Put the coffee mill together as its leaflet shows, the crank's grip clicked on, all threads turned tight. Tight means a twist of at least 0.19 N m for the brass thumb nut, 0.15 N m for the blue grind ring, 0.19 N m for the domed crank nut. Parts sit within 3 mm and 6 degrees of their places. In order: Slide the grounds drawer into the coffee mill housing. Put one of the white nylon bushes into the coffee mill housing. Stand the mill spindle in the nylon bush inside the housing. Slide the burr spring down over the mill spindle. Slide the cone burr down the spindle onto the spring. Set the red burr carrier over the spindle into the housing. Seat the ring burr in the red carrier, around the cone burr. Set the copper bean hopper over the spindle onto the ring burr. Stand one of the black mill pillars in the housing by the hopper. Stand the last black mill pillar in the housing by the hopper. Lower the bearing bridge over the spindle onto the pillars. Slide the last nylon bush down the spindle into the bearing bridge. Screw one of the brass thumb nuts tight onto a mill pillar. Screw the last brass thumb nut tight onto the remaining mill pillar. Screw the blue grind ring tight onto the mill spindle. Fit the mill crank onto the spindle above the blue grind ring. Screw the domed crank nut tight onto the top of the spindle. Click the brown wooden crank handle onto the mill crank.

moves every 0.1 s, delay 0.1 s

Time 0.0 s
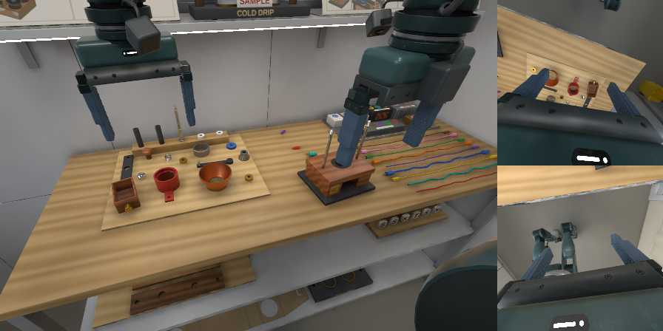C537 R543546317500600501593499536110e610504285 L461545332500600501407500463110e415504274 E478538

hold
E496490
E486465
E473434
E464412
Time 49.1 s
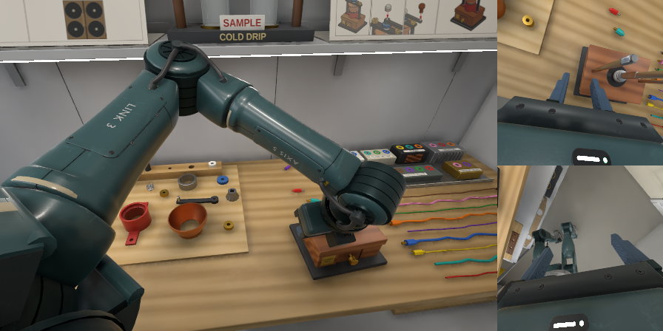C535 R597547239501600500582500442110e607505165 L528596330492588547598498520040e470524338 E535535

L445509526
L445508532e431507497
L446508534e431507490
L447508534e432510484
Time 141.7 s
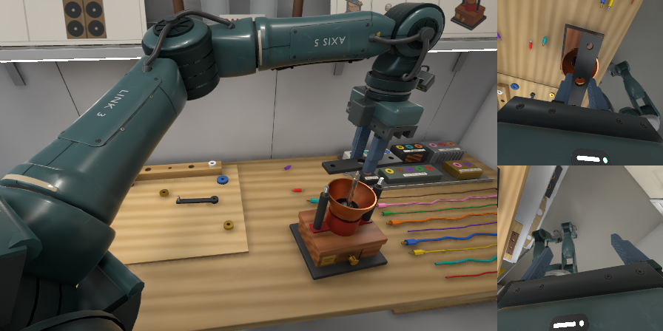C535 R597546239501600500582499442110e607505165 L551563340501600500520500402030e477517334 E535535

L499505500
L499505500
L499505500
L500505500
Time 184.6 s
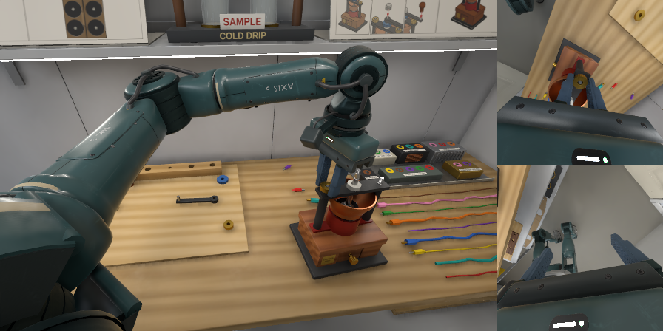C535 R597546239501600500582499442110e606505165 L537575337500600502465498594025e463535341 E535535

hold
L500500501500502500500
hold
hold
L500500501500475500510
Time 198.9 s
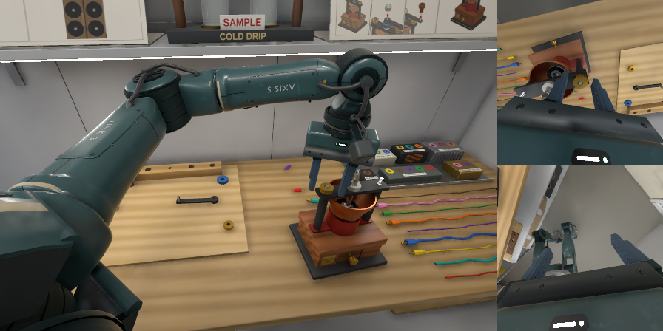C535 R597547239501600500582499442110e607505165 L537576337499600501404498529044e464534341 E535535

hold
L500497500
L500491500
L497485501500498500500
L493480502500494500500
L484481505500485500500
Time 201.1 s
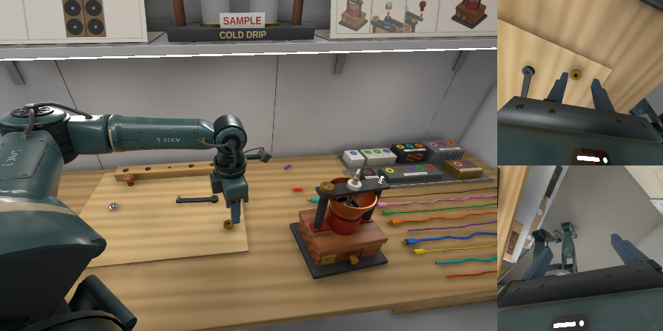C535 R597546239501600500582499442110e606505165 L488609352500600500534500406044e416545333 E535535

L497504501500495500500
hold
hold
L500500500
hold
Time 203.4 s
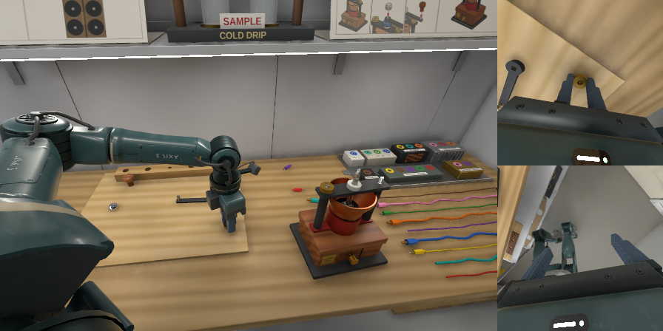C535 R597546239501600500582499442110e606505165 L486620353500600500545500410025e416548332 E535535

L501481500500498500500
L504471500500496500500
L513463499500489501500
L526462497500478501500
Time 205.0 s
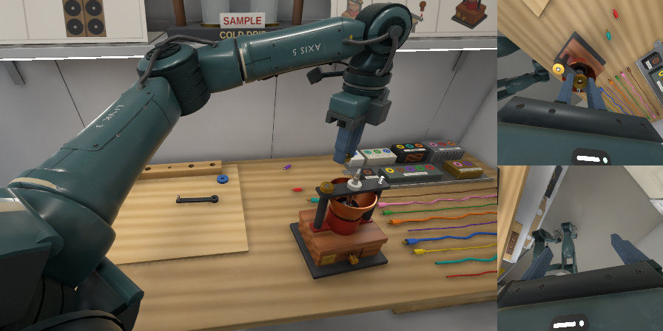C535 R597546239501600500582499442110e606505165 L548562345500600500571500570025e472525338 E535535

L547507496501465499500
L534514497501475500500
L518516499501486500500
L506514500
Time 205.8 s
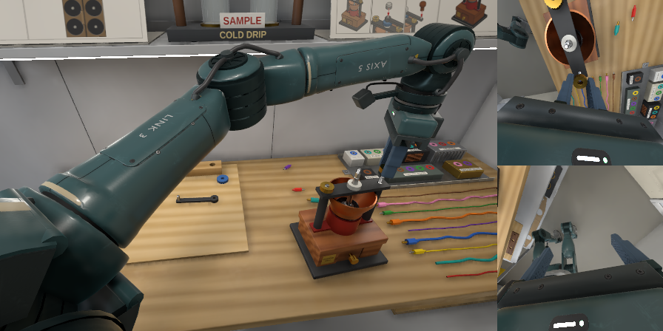C535 R597546239501600500582499442110e606505165 L566569343500600501531499595025e493526330 E535535

L499501501500500499500
L499503500
L499504500500500498500
L499504499
L499504500500500499500
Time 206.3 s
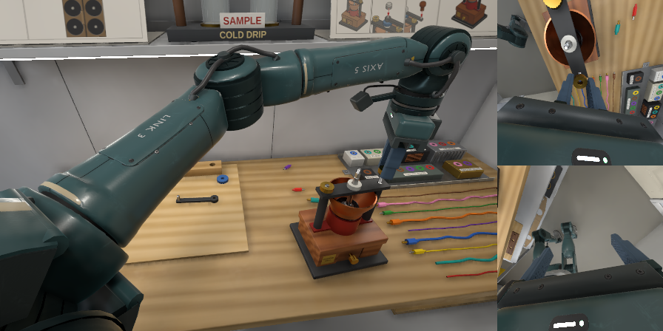C535 R597546239501600500582499442110e606505165 L566570343502600501531498595025e492527331 E535535

L500505500
L500505500
L500504500
L500504500
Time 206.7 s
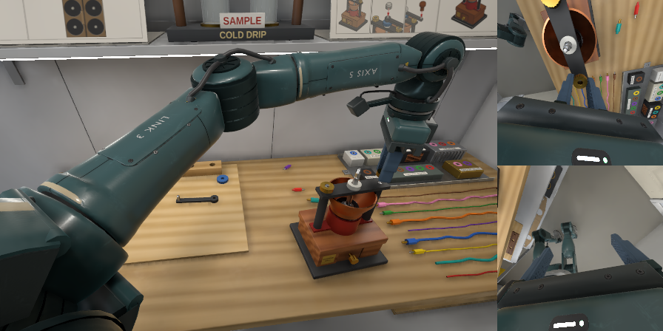C535 R597546239501600500582499442110e606505165 L566572343503600501531498595025e491528331 E535535

L500504500
L500505500
L500504500
L500503500
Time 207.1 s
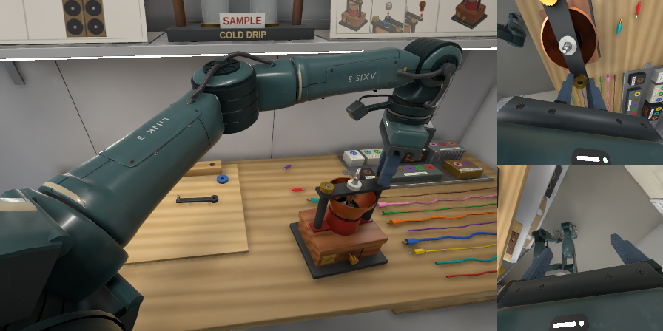C535 R597546239501600500582499442110e606505165 L566574343503600501531498595025e491528332 E535535

L500504500
hold
L500500500
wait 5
L500500500500522500500
L500500500500544500500
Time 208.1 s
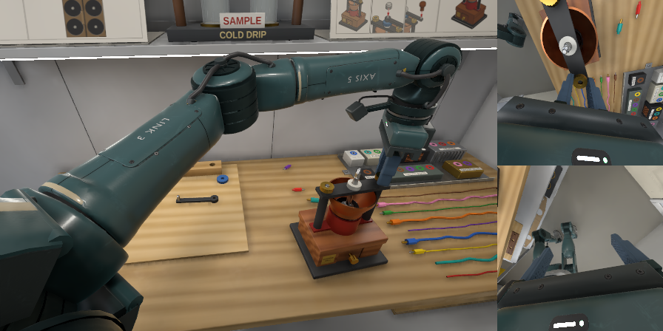C535 R597546239501600500582499442110e606505165 L566574343503600501531498595025e491528332 E535535

L500500500500553499500
L500500499499554499500
L500501499499554500500
L500501499500554500500
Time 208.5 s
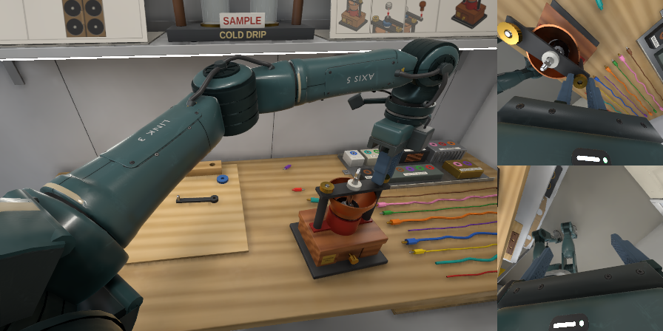C535 R597546239501600500582499442110e606505165 L566574343503600499586498551025e491530332 E535535

L500501499500555500500
L499501499499554500500
L499501499499555500500
L499501499499555500500
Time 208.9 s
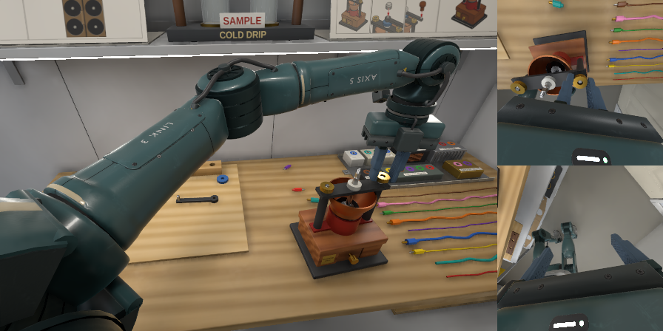C535 R597546239501600500582499442110e606505165 L566574343501600497597498474025e492530331 E535535

L499501499499554500500
L499501499499554500500
L498501499499555500500
L498501499499554500500
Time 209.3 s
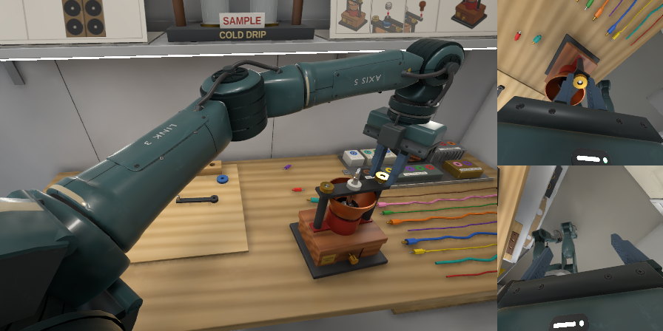C535 R597546239501600500582499442110e606505165 L566574343499600498548499412025e494531330 E535535

L498501500499554500500
L498501500499554500500
L498501500499555500500
L498501500499554501500
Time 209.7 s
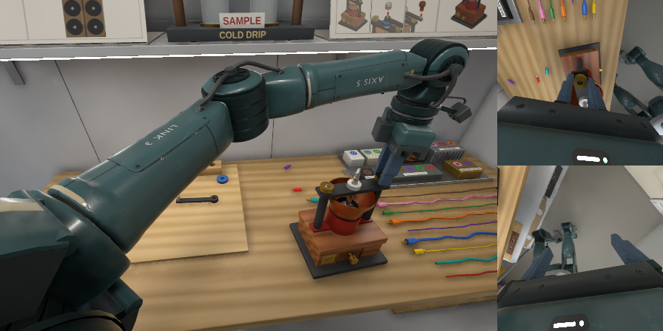C535 R597546239501600500582499442110e606505165 L566574343498600500470499404025e494531330 E535535

L498501500499554501500
L498501501499555501500
L498501501499554501500
L499501501499554501500
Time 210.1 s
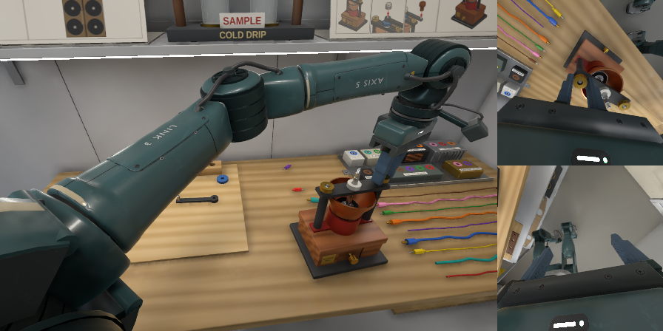C535 R597546239501600500582499442110e606505165 L566574343498600502411499455025e494531330 E535535

L499502501499553501500
L499502501500554501500
L499502501500555501500
L499502501500554501500
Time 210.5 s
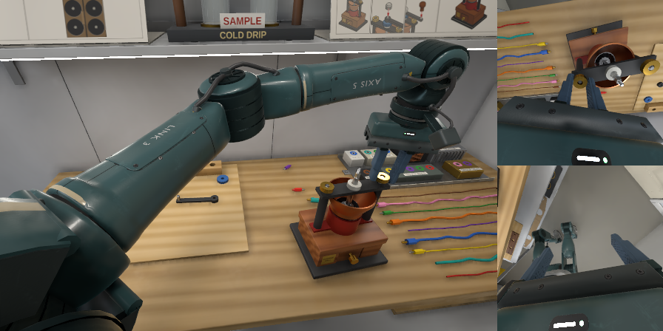C535 R597546239501600500582499442110e606505165 L566574343500600503406499533025e493532331 E535535

L500502501500554501500
L500502501500551501500
L500502501500532500500
L500502501500512500500
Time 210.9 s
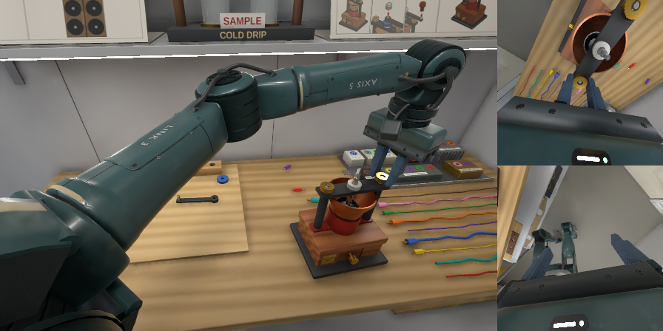C535 R597546239501600500582499442110e606505165 L566574343502600503456498590025e492532332 E535535

hold
hold
L500500500500500500500
hold
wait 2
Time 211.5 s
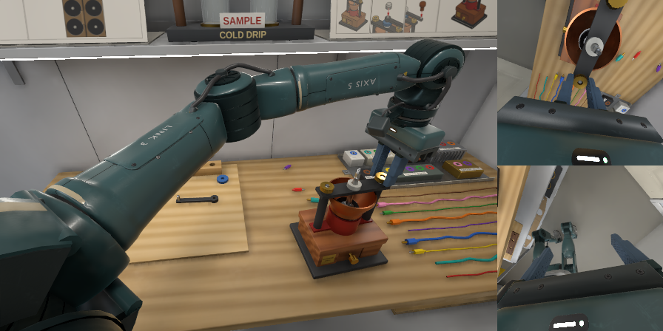C535 R597546239501600500582499442110e606505165 L566574343502600503467498594025e491532332 E535535

L500501501500474501510
L499501501500450501509
L500501500501441500500
L499500500501440500500
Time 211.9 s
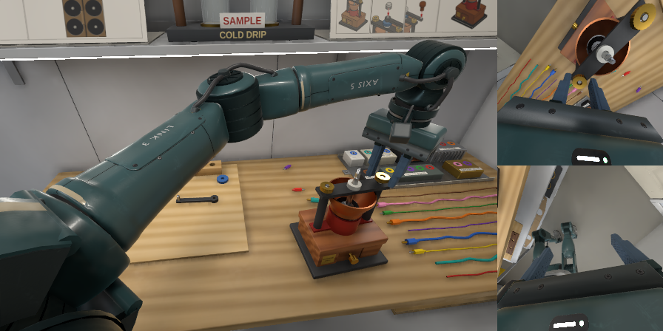C535 R597546239501600500582499442110e606505165 L566574343500600503428498569034e492532331 E535535

L499500500500440500500
L500500500500440500500
L500500499500440500500
L500499499500441500500
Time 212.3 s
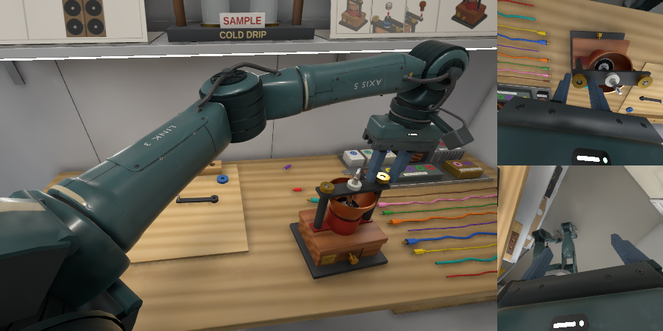C535 R597546239501600500582499442110e606505165 L566574343498600502401498488034e493532331 E535535

L500500500501440501500
L500500500501440501500
L500500499500440500500
L500499500500440500500
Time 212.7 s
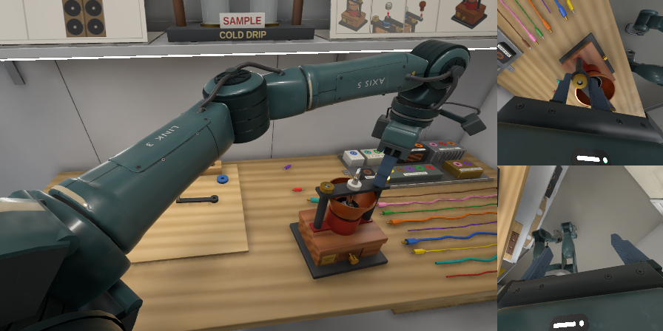C535 R597546239501600500582499442110e606505165 L566574343496600500447498415034e495531330 E535535

L500500500500441500500
L500500499501440501500
L500500500501440501500
L501500500501441500500
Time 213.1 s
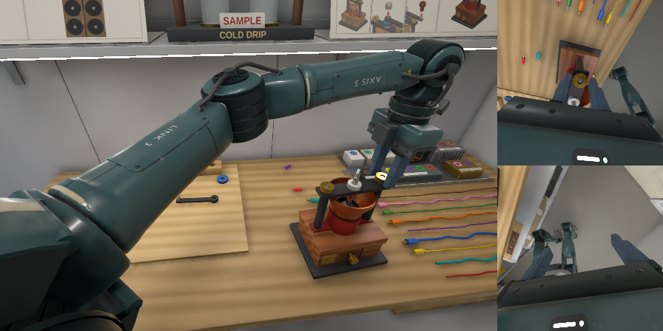C535 R597546239501600500582499442110e606505165 L566574343498600497532498405034e494531330 E535535

L501500500501441500500
L500500500500440500500
L500500500500440500500
L500500500500440500500
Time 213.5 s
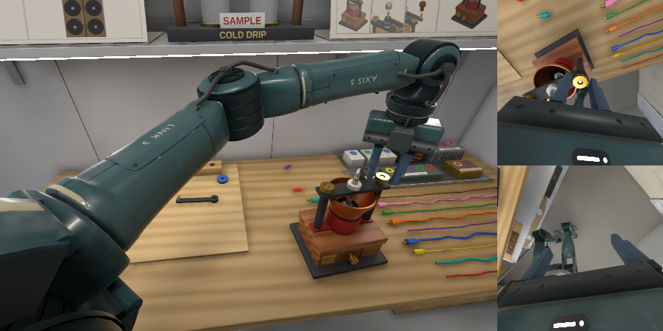C535 R597546239501600500582499442110e606505165 L566574343501600497593498465034e493531331 E535535

L501499500500441501500
L500499500500440501500
L500500500501440501500
L500500501501440500500
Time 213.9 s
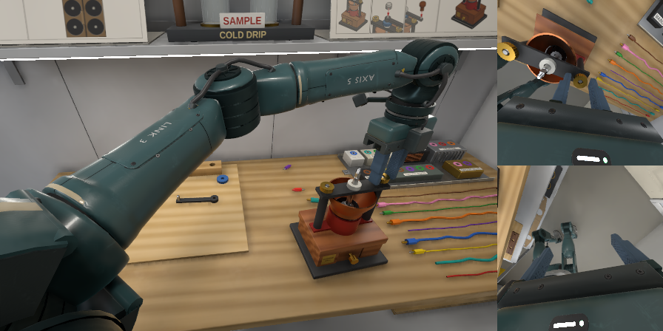C535 R597546239501600500582499442110e606505165 L566574343503600498587498549034e491531332 E535535

L500500501501440500500
L500500501500444500500
L500500500500465500500
hold
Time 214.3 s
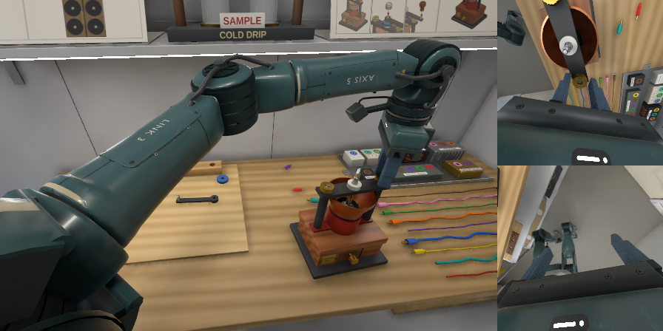C535 R597546239501600500582499442110e606505165 L566574343503600502523498597034e491529332 E535535

hold
hold
L500500500499523500466
L500500500499546500500
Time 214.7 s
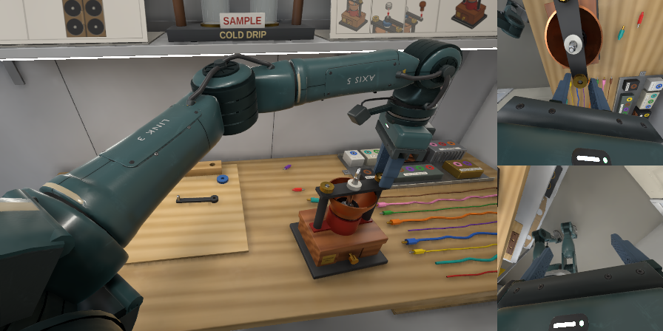C535 R597546239501600500582499442110e606505165 L566574343503600502522498598034e491529332 E535535

L500500500500555500500
L500500500500555500500
L500500499500555500500
L500500499500556499500
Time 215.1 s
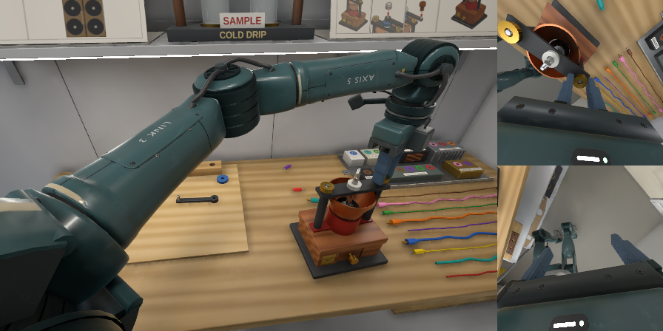C535 R597546239501600500582499442110e606505165 L566574343503600499585498552024e491530332 E535535

L500500499499556499500
L500500499499556500500
L499500499499556500500
L499500499499556499500
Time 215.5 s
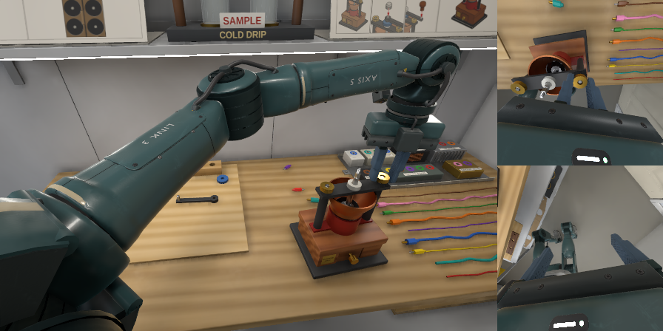C535 R597546239501600500582499442110e606505165 L566574343501600497596499474024e493531331 E535535

L499500499499557499500
L499500499499556499500
L499500499499555500500
L499500499499555500500
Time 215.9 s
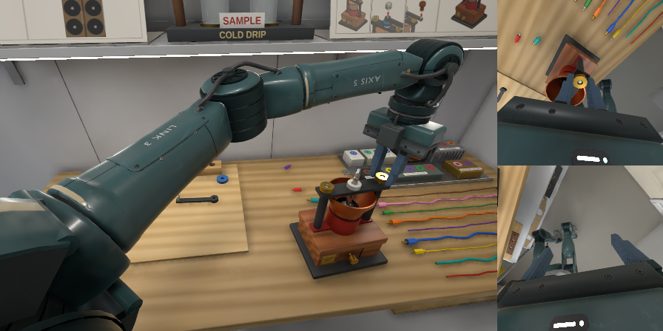C535 R597546239501600500582499442110e606505165 L566574343499600498546499411024e494531330 E535535

L498500500499556500500
L498500500499555500500
L498500500499556500500
L498500500499556501500
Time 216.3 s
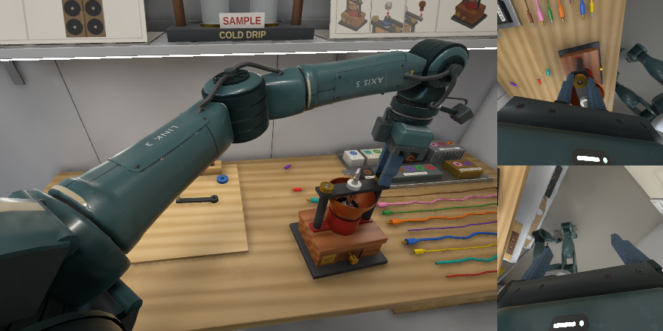C535 R597546239501600500582499442110e606505165 L566574343498600500466499406024e494531330 E535535

L498500500499556501500
L498500500499556501500
L499500501499555501500
L499500501499555501500
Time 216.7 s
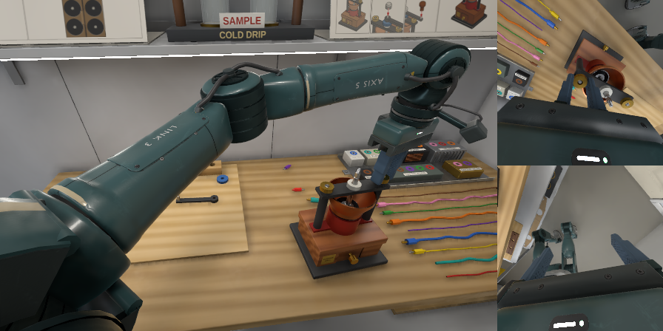C535 R597546239501600500582499442110e606505165 L566574343498600502408499461024e494532330 E535535

L499500501499556501500
L499500501500556501500
L499500501500556500500
L499500501500555500500
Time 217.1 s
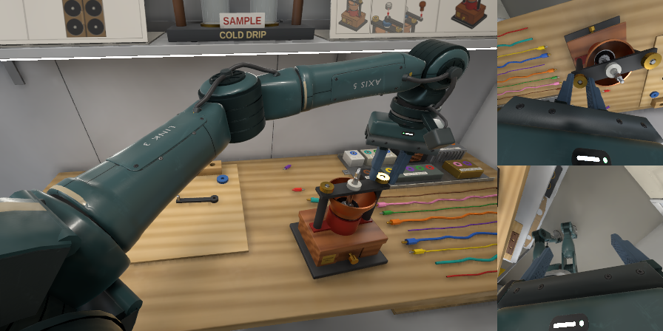C535 R597546239501600500582499442110e606505165 L566574343500600503409498542024e493532331 E535535

L500500501500555500500
L500500501500552500500
L500500501500532500500
L500500501500512500500
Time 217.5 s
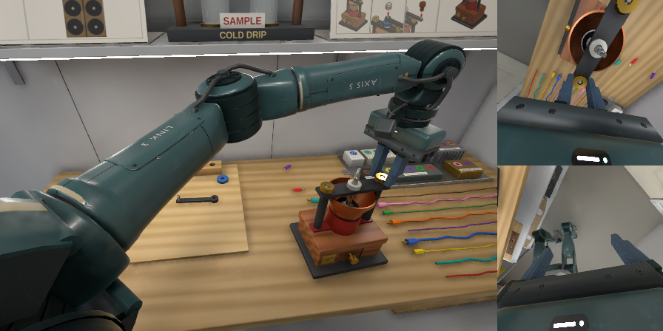C535 R597546239501600500582499442110e606505165 L566574343502600503463498593024e492532332 E535535

hold
hold
L499500501500475500510
L499500501500450500500
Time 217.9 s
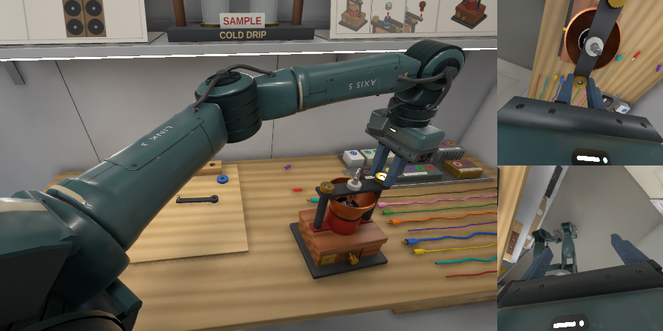C535 R597546239501600500582499442110e606505165 L566574343502600503464498593024e492533332 E535535

L500500500501441501500
L500500499501440501500
L500500500500441500500
L499500500500440500500
